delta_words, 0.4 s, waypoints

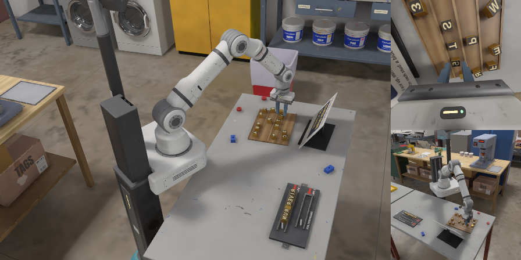R 333 1194 1642, 0 100 0, -87 0 50, 27. Base. Camera 1244, -5 61 79, 100 9 0

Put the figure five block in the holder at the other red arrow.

R down 16 tipaway 0 B500500500
